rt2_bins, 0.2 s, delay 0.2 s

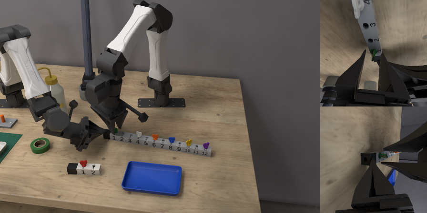R 280 88 32, -17 88 -45, -8 44 89, 0. L 285 134 43, -15 -20 -97, 77 -63 1, 32. Camera 1117 256 710, -82 3 -57, 3 100 1

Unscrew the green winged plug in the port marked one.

0 128 128 128 128 128 128 255 128 128 128 128 128 128 237
